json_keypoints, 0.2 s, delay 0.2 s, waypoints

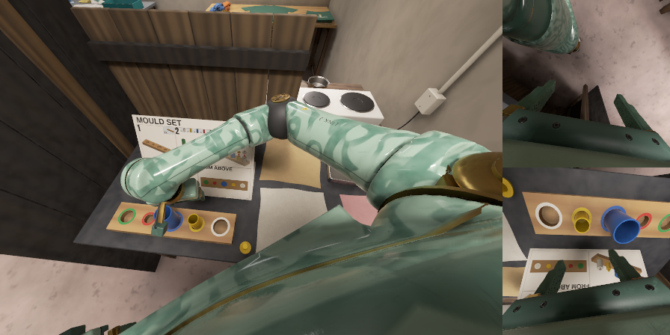R 387 41 162, 24 -6 -97, 30 96 1, 80. L 171 327 65, 0 0 -100, 1 100 0, 110. Base. Head -28 55. Camera 115 -33 626, 50 -27 -82, -46 -89 0
{"right": {"points": [357.9, 48.9, 278.4, 372.4, -6.7, 161.7, 401.9, 89.0, 162.8]}, "left": {"points": [171.4, 328.0, 184.6, 171.9, 392.4, 64.3, 170.8, 262.4, 64.8]}, "base": [0.0, 0.0, 0.000], "head": [-0.483, 0.964]}

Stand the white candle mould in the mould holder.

{"right": {"points": [358.0, 48.8, 277.6, 372.4, -6.5, 160.8, 402.0, 89.2, 162.0]}, "left": {"points": [171.5, 327.0, 184.8, 171.4, 391.9, 64.8, 171.4, 261.9, 64.8]}, "base": [-21.9, 2.7, -0.235]}
